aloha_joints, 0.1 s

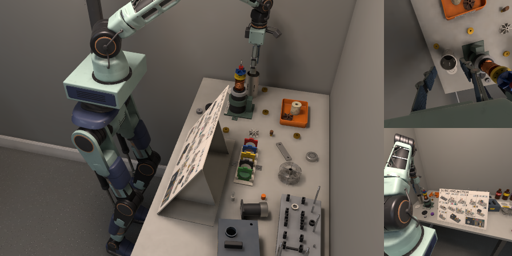R joints -22 51 24 75 -22 58 47, 512 364 163, 0 1 -100, 5 -100 -1, 71. Torso joints 427. Base. Camera 697 -1123 1109, -22 71 -66, 95 30 0
[-0.391, 0.896, 0.426, 1.316, -0.387, 1.004, 0.828, 0.52, 0.427, 0.000, 0.000, 0.000]

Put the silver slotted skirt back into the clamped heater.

[-0.392, 0.900, 0.424, 1.321, -0.389, 0.992, 0.828, 0.52, 0.427, 0.000, 0.000, 0.000]
